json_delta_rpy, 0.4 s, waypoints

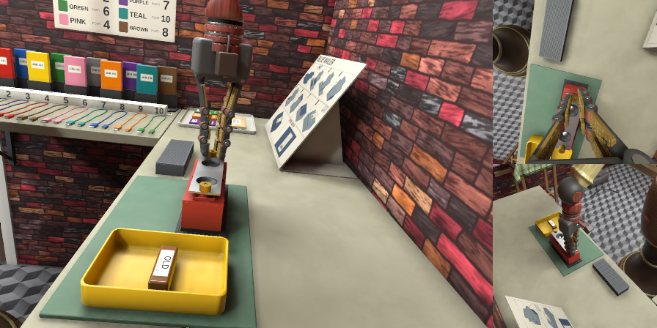R 655 207 99, -1 -1 -100, 80 60 -1, 14. Camera 884 -328 286, -27 90 -35, 94 33 12

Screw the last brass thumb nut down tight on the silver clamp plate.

{"arm": {"position": {"x": 1.4, "y": -0.5, "z": 0.1}, "rotation": {"roll": -0.1, "pitch": -0.3, "yaw": -53.7}, "grip": 0.05}}
